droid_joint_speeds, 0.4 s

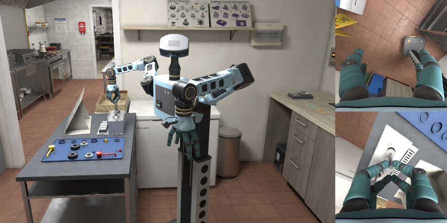R joints 58 133 -80 94 110 -76 -42, 140 -665 243, -2 0 -100, 100 5 -2, 5, tips 19 -11 130, 19 10 131, -19 6 130, -19 -5 130. L joints 20 129 -20 106 -54 84 -90, 345 478 368, 0 0 -100, 0 -100 0, 112, tips 19 66 131, 19 -66 131, -19 -66 131, -19 66 131. Torso joints 832. Base. Camera 916 1228 820, -53 -79 -31, -83 55 1

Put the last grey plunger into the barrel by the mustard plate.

[0.08, 0.05, -0.12, 0.05, 0.01, 0.12, -0.04, 1.00, 0.000, 0.000, 0.000, 0.000, 0.000, 0.000, 0.000, 0.000, 0.000, 0.000, 0.000, 0.000, 0.00, 0.00, 0.00, 0.00, 0.00, 0.00, 0.00, 0.00, 0.000, 0.000, 0.000, 0.000, 0.000, 0.000, 0.000, 0.000, 0.000, 0.000, 0.000, 0.000, 0.000, 0.000, 0.000, 0.000]
